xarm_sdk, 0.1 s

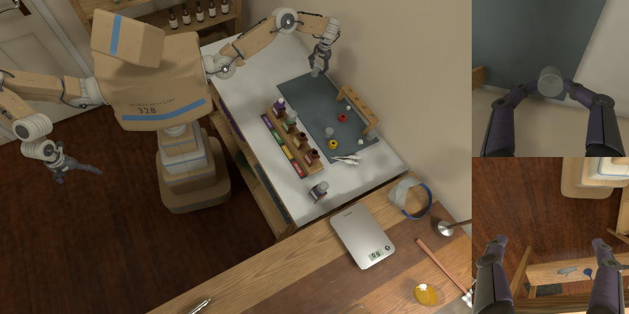R 301 -362 185, 0 0 -100, 0 100 0, 126, tips 0 -74 146, 0 74 147. L -40 777 107, 0 1 -100, -88 -48 0, 33, tips 0 25 145, 0 -24 146. Base. Camera 823 143 1145, -42 10 -90, 25 97 -1
right.set_servo_cartesian([301.2, -362.1, 185.2, -179.9, -0.1, 179.9])
right.set_gripper_position(850)
right.move_thumb(0.0, -74.4, 146.1)
right.move_index(0.0, 73.6, 146.7)
left.set_servo_cartesian([-40.1, 776.6, 106.7, -179.9, 0.4, -61.5])
left.set_gripper_position(221)
left.move_thumb(0.0, 25.2, 145.5)
left.move_index(0.0, -24.1, 146.2)
base.move(0.0, 0.0, 0.0)

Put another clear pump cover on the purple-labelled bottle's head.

right.set_servo_cartesian([301.0, -362.4, 185.2, -180.0, -0.1, 179.9])
left.set_servo_cartesian([-8.9, 730.8, 145.3, -180.1, -0.2, -61.8])
left.set_gripper_position(120)
left.move_thumb(0.0, 11.7, 141.9)
left.move_index(0.0, -4.2, 140.3)
